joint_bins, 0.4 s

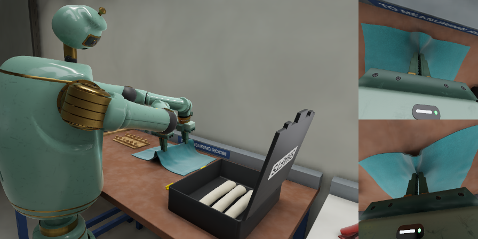R joints 79 -15 -85 57 92 -99 84, 499 143 73, 16 6 -99, -31 95 0, 5. L joints 86 17 -88 48 100 -90 78, 660 195 72, 16 7 -98, 32 -95 -1, 4. Torso joints 325. Base. Camera -54 -867 509, 52 82 -24, 85 -52 4

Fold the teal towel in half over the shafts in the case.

132 129 131 131 133 122 132 16 132 131 129 134 132 121 133 5 128 128 128 128
